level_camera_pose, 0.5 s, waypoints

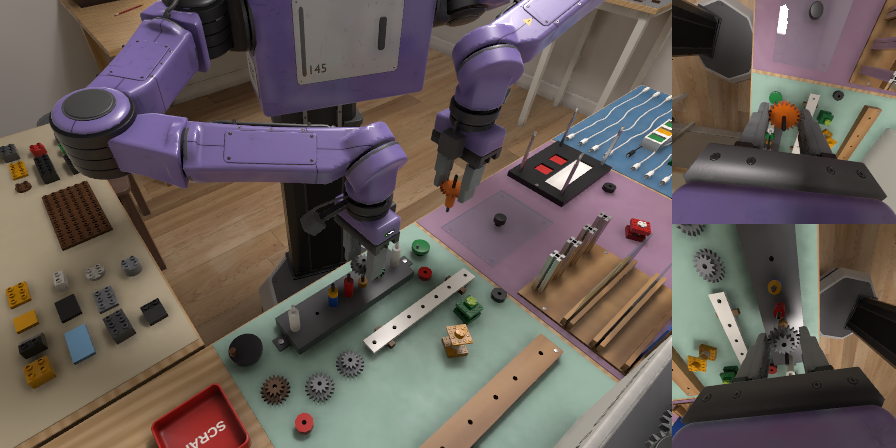R 44 522 434, 0 100 0, -63 0 78, 42. L 196 440 530, 0 100 0, 60 0 -80, 42. Base. Camera 1404, 0 71 71, 100 0 0
R511630359500600500437500578042 L549610382500600500560500420042 B500500500

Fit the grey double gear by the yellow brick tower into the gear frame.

R511639358500600500437500578032 L549610382500600500560500420032
